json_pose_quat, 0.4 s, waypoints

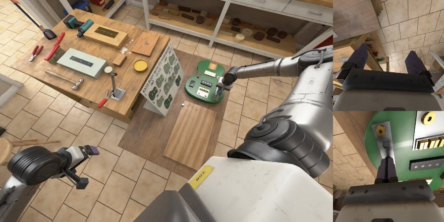R 266 -624 82, 0 0 -100, 91 42 0, 4. L 400 240 315, 0 0 -100, 0 100 0, 94. Base. Camera 201 -36 809, 26 -23 -94, -66 -75 0
{"right": {"position": [0.266, -0.624, 0.082], "rotation": [0.000, 0.536, 0.844, -0.001], "gripper": 0.004}, "left": {"position": [0.400, 0.240, 0.315], "rotation": [0.000, 0.000, 1.000, 0.000], "gripper": 0.094}, "base": [0.000, 0.000, 0.000]}

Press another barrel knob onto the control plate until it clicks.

{"right": {"position": [0.266, -0.624, 0.079], "gripper": 0.000}}
